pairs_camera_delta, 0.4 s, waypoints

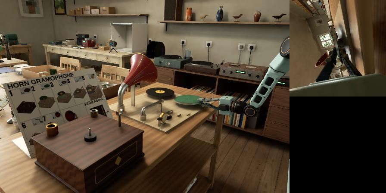R 340 32 1256, -75 -12 65, 7 96 26, 10. Base. Camera 1291, 2 -94 -33

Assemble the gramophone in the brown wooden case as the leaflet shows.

position x=+0 y=-47 z=-18 rotation rx=+6.5 ry=-2.2 rz=+7.0 grip=-10
